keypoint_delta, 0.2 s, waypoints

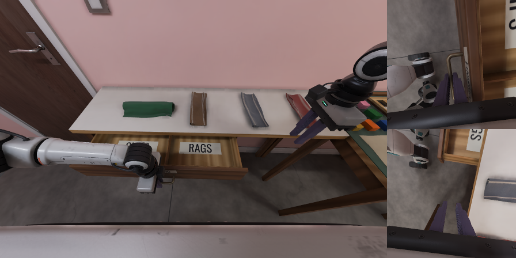R 365 375 257, 0 100 0, 2 0 100, 24. L -146 578 156, 0 100 0, 2 0 100, 10. Base. Head 0 52. Camera 1276, 0 79 61, 100 0 0

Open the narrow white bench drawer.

R500500500 L501501488498501485498499504
